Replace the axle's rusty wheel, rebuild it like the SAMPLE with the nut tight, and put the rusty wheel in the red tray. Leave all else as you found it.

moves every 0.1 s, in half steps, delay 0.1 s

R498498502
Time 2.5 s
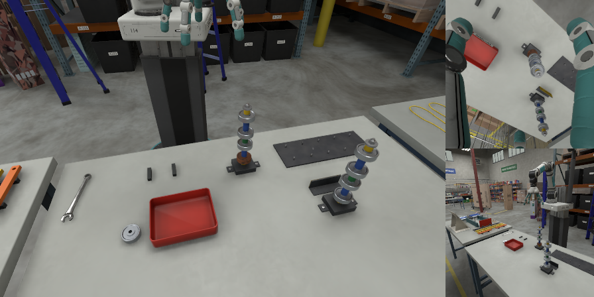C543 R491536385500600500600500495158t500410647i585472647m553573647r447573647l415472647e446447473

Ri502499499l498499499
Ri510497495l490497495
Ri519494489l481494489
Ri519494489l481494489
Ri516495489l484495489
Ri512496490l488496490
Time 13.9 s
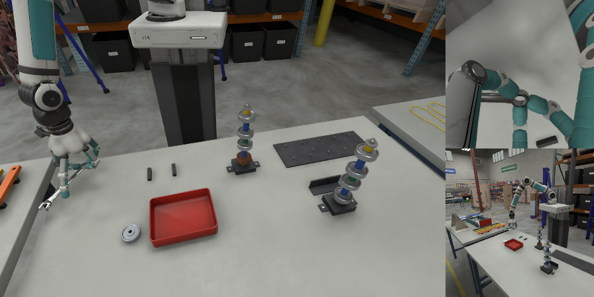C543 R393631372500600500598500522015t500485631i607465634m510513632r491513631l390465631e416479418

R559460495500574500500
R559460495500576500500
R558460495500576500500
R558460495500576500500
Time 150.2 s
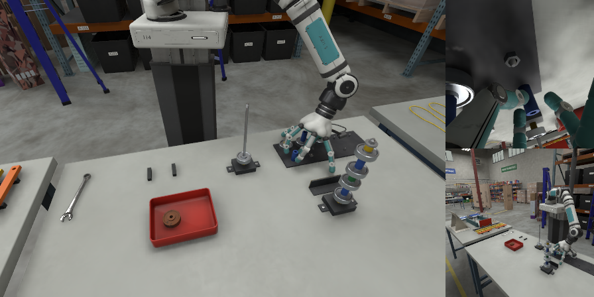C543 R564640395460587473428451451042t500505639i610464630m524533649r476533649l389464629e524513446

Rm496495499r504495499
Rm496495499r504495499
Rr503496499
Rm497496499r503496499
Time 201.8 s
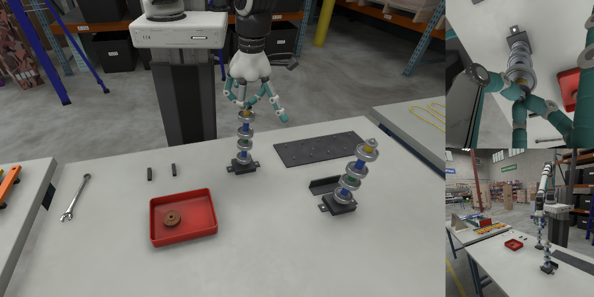C543 R516585384500600500406500466009t500488631i607465634m508511631r492510632l395466636e474453446

R498500502498606500500
R498500502498606500500
R498498502500606500500
R498498502500600500500
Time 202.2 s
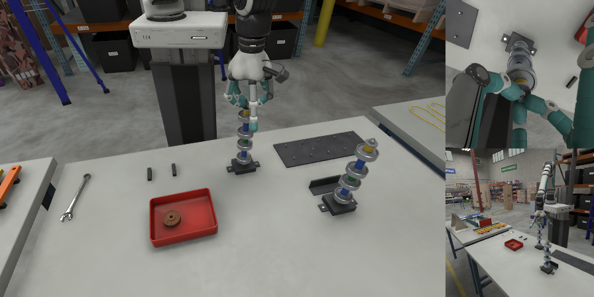C543 R516585384500600500410500544009t500488632i607465634m508511631r492510632l395466636e474453446

R498498502500562500500
R498498502500522500500
hold
hold
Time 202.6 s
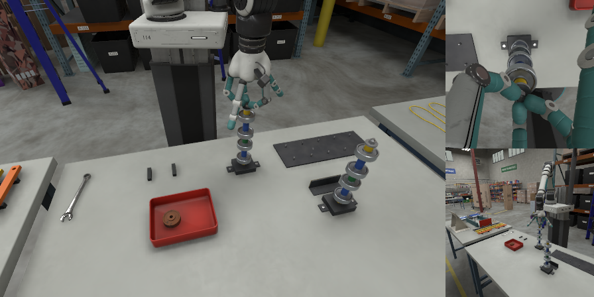C543 R516585384499600500426499567009t500488632i607465634m508511631r492510632l395466636e474453446

Rt500506495i502499498m497496496r504495496l496499497
Rt500502499i501500499m499498499r501498499l499500499
Rt500499500i501500500m500501500r500501500l501500500
Rl502500501
Rt500499500m501501500r499501500l501500501
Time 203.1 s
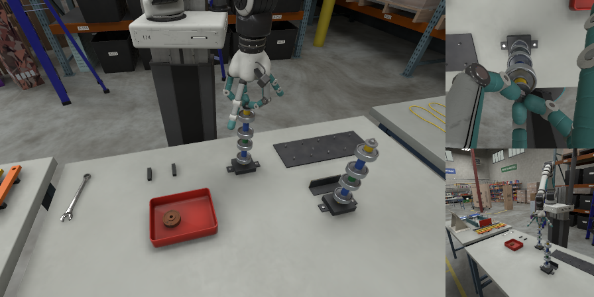C543 R516585384499600500426499567011t500487632i606466635m508512632r492511632l395466636e474453446

Rt500499500i501500500m501501500r499501500
Rt500497500m502503500r498503500
Rt500496500m502503500
Rm501502500l499500500
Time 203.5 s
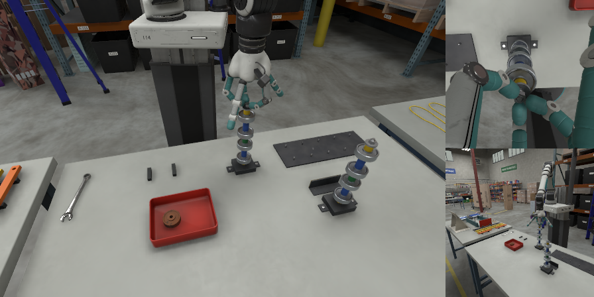C543 R516585384499600500426499567017t500484632i607466635m510514632r490513632l395466636e474453446

Ri503499497l496499497
R497498504500492500500t500499500i505498496l495499496
R498498502500456500500i504498496m501500501
R498498502500418498500l495498495
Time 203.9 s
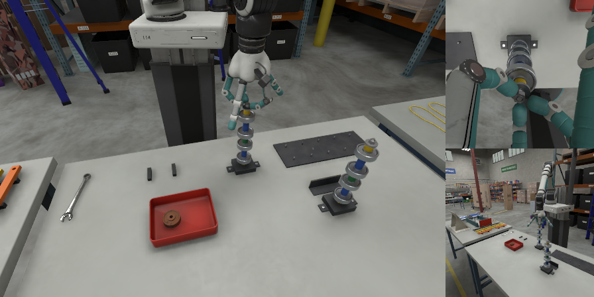C543 R516585384499600500417499556019t500482632i609465633m510514632r489514632l391465633e474453446

R498498502500400498500i504499496
R498498502500396500500t500499500
R500498502498396500500l496499496
R499498504500396500500l497499497
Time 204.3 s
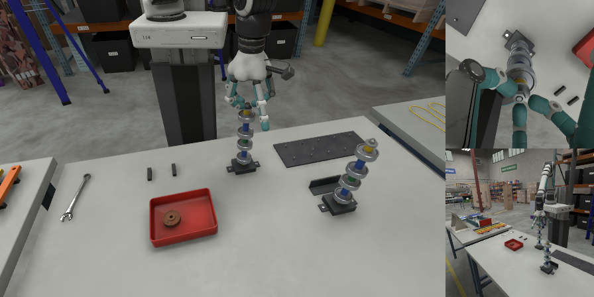C543 R516586384500600500402500482020t500482632i612464630m511514633r489514632l391464632e474453446

R497498504500396500500
R498498502500396500500
R498498502500396500500
R498498502500396500500
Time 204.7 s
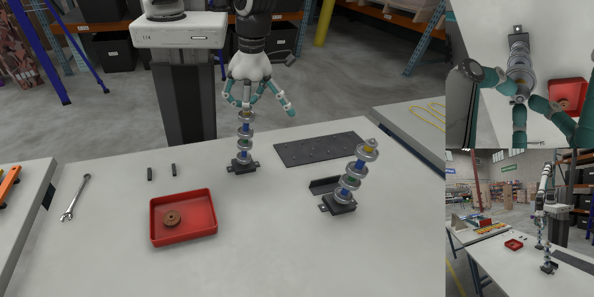C543 R516586384500600500443500418020t500481632i613464629m511514633r489514632l390464632e474453446

R498498502500396500500
R498498502500396500500
R498498502500396500500
R497498504500396500500
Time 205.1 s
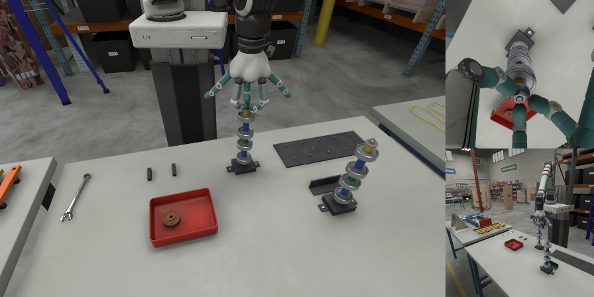C543 R516586384500600500519500402020t500481632i613464629m511514633r489514632l390464632e474453446

R497498504500396500500
R498498502500396500500
R498498502500396500500
R500498502500396500500
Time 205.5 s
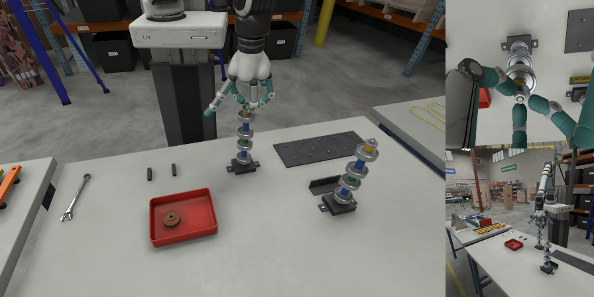C543 R516586384500600500583500444020t500481632i613464629m511514633r489514632l390464632e473453446

R500498502500396500500
R498498502500396500500
R498498502500396500500
R498498502500398500500
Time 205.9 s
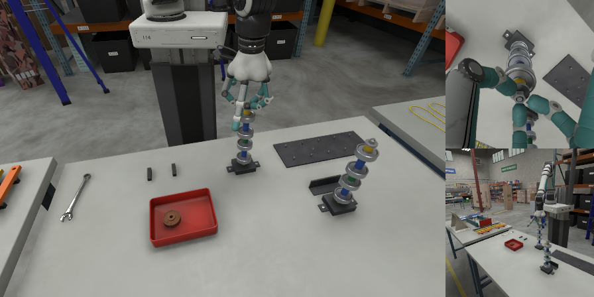C543 R516586384500600500598500520020t500481632i613464629m511514633r489514632l390464632e474453446

R498498502500398500500
R498498502500396500500
R497498504498396500500
R499498504498396500500
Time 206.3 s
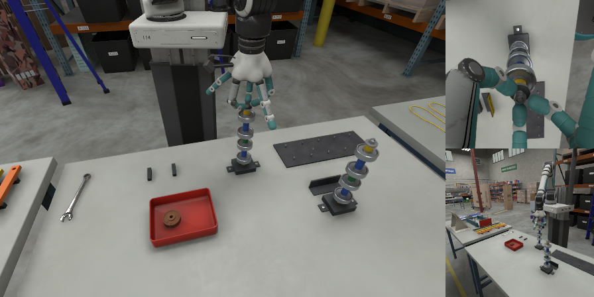C543 R516586384500600500556500583020t500481632i613464629m511514633r489514632l390464632e474453446

R500498502500396500500
R498498502500396500500
R498498502500396500500
R498498502500424500500
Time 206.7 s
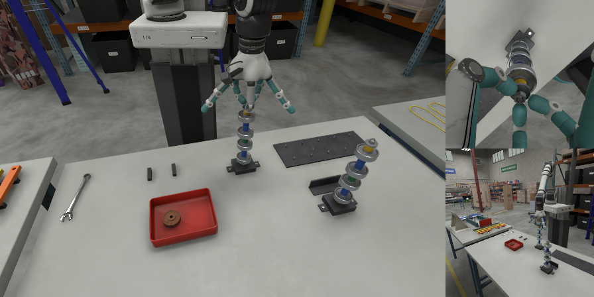C543 R516586384500600500480500598020t500481632i613464629m511514633r489514632l390464632e474453446

R498498502500466500500
hold
hold
Rt500502500m499499500r501499500l497499497
Rt500505500m497496500r503497500
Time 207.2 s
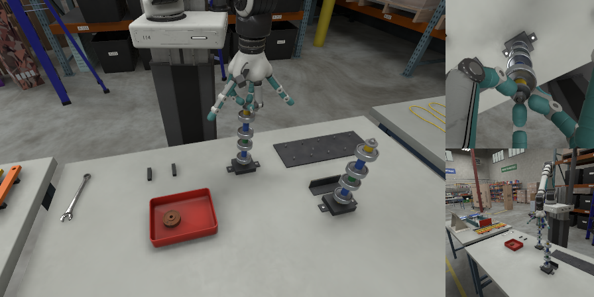C543 R516586384499600500466500594020t500482632i613464629m511514633r490514632l390464632e474453446

hold
Rt500504500m497496500r503496500
Rt500504501m497496500r502496501
Rt500501500m499500499r499500500
Rt500502498i499500501m498498498r501499498l498500498
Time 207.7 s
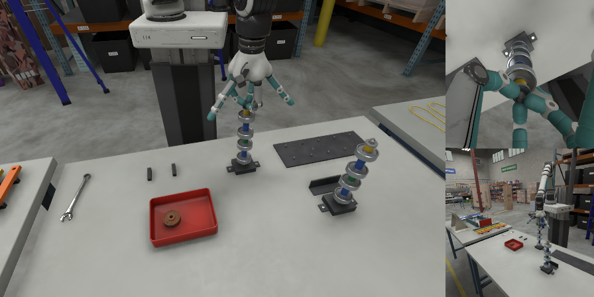C543 R516586384500600500466500594011t500486633i613464629m508511633r492511633l390464632e474453446

Rt500504496i495501504m498497496r502497496l501500501
R499498504500510500500t500505495i494502505m497496496r503496496l504501504
R497498504500548500500t500504497i494502505l506502505
R497498504500584500500t500505497i494502505m497496497l506502505
R498496502500600500500i494502505l506502504
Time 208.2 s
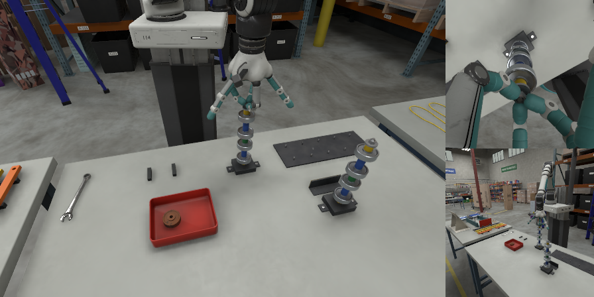C543 R516586384499600500490500599010t500487631i607465634m508510632r493511632l395466636e474453446

R500496502500604500500i494502504l504502503
R500498502498604500500t500504497i494502504m497498498r502495497l503501502
R500498502498604500500i493502504l505502503
R500498502500604500500i493502504
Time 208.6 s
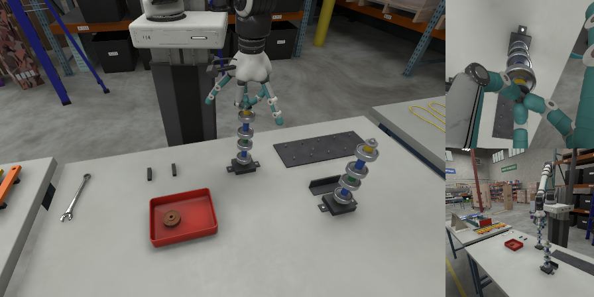C543 R516586384500600500563500578009t500488632i600468639m508509632r493511632l400467639e474453446

R498498502500604500500i493502504
R498498502500604500500i494502503m496498498l504501502
R498496502500604500500i495502503l504501502
R498496500500604500500
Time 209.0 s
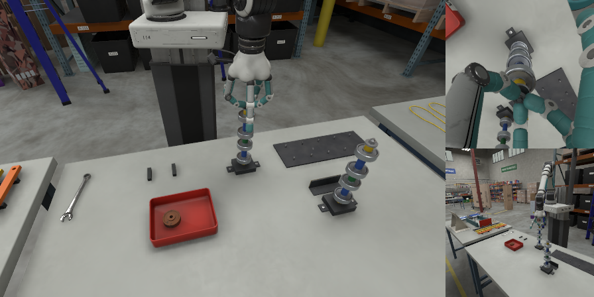C543 R516586385500600500599500510009t500488632i592470643m508509632r493511632l405469642e474453446

R498498500500604500500i497501502l504501502
R498498502500604500500
R498498502498604500500
R498498502498604500500l503501501
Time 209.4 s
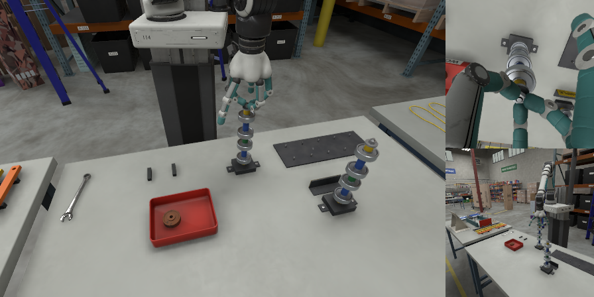C543 R516586384500600500577500437009t500488632i589471645m508510632r493511632l409470644e474453446

R498498502500604498500
R498498502500604498500
R496496501500604500500
R496496501500604500500
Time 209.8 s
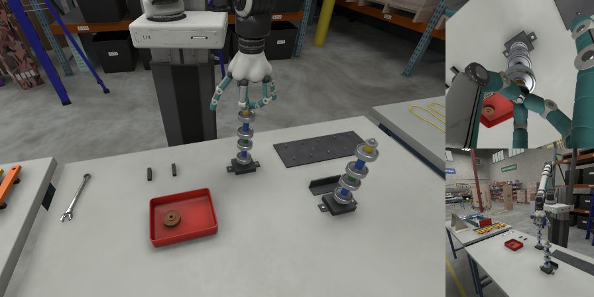C543 R516586384500600500510500400009t500487632i589471645m508510632r493511632l411471645e474453446

R498498502500604500500
R498498502500604500500
R497498504500604500500
R497498504500604500500
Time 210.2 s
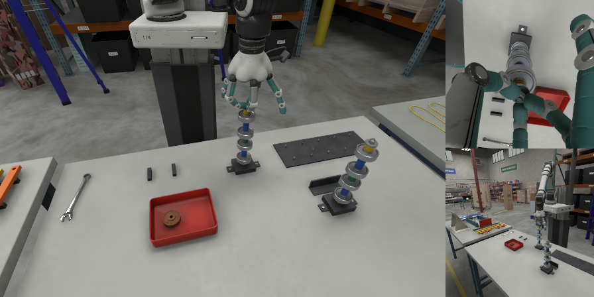C543 R516586384500600500436500423009t500487632i589471645m508509632r493511632l412471645e474453446

R497498504500604500500
R497496504498604500500
R497496504498604500500
R497498504500604500500
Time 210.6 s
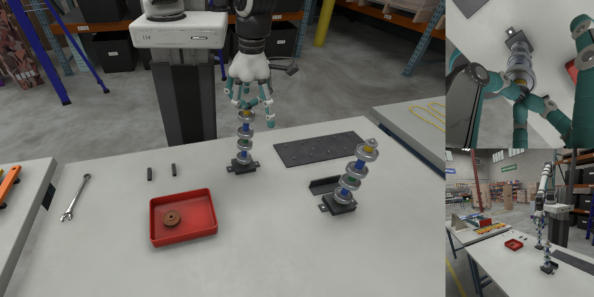C543 R516586384500600500400500491009t500487632i589471645m508509632r493511632l412471645e474453446

R498498502500604500500m496498498r501494496
R498498502500604500500
R499498504500574500500
R499498504500530500500
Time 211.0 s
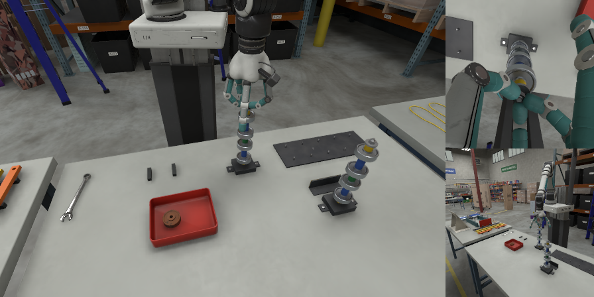C543 R516586384500600500421500562009t500487632i589471645m507510632r492511632l412471645e474453446

R500498502498506500500
hold
hold
Rm497498498r502496497
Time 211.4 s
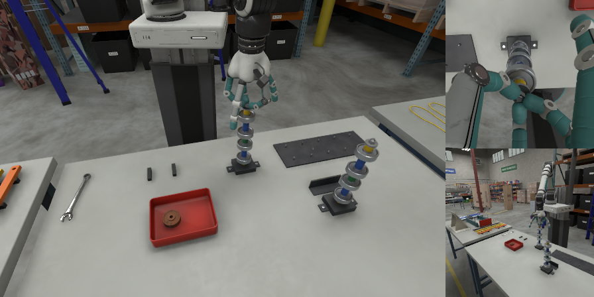C543 R516586384500600500426500567011t500487632i589471645m508510633r492511633l412471645e474453446

Rt500502499m499499499r501498499
Rt500499500m500501500r500500501
Rr499500500
Rt500499500m500501500r499501500
Rt500499499r499501499
Rt500498500m501502500r498502500
Rt500496500m502503499r497503499
Rt500497500m503504499
Rt500498500i503499499r499501500l497499499
R497498504500498500500i513496493l488496493
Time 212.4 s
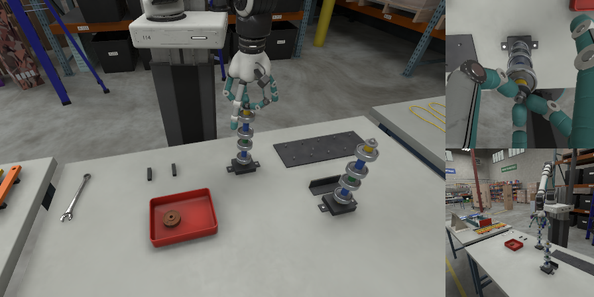C543 R516586384500600500426500567019t500483632i589471645m510514632r489514632l411471645e474453446

R497498504500468500500i518494489r500500501l487496492
R498498502500426500500t500499501i516495489l487496492
R498498502500404500500i512496490l489496492
R498498502500398500500i507497494l491497494
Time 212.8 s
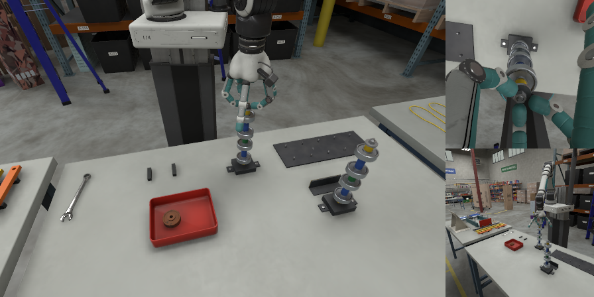C543 R516586384500600500407500536021t500482632i606466635m511515632r489515632l398467637e474453446

R498496502500396500500l492498494
R498496502500396500500i505498495l494498495
R498498502500396500500
R498498502500396500500i504499496l498499498
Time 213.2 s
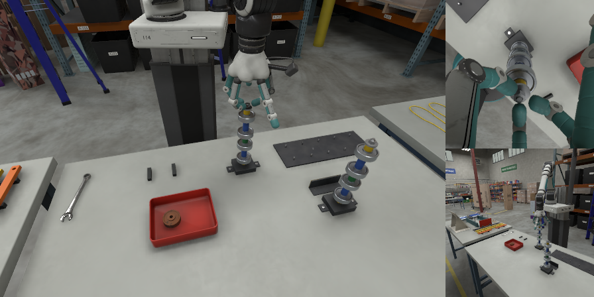C543 R516586384500600500408500460021t500482633i610464632m511515632r489515633l389464631e474453446

R497498504500396500500i504499496
R497498504500396500500i504499496
R498498502500396500500i504499496
R500498502500396500500
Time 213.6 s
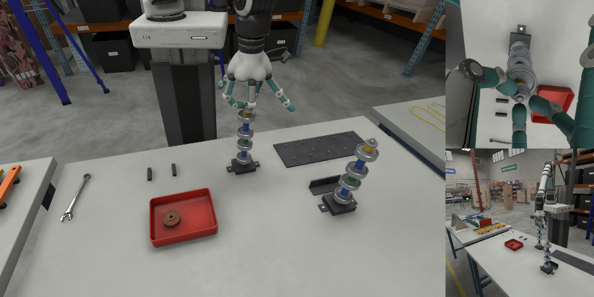C543 R516586384500600499464500407021t500482633i609464632m511515632r489515633l388463629e473453446

R500498502500396500500i504499496
R498498502500396500500
R498498502500396500500
R498498502500396500500
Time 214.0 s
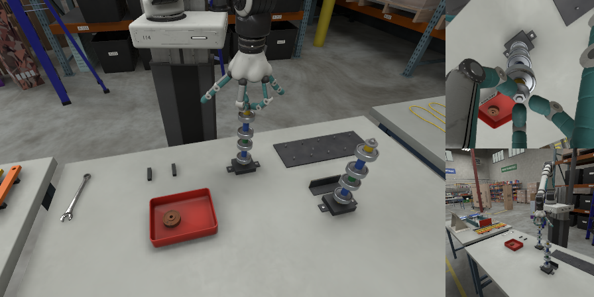C543 R516586384500600500541500409021t500482633i610464632m511515632r489515633l388463629e473453446

R498498502500396500500
R498498502500396500500
R498498502500396500500
R497498504500396500500
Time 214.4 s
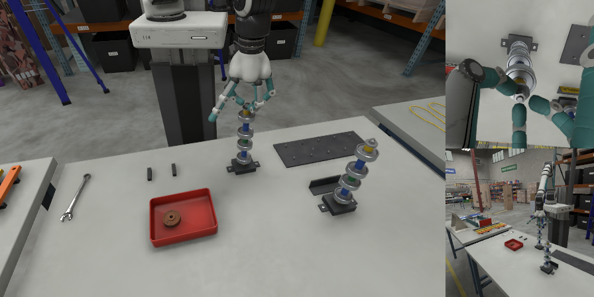C543 R516586384500600500594500465021t500482633i610465632m511515632r489515633l388463629e474453446

R497498504500396500500
R500498502500396500500
R500498502498396500500
R498498502498396500500
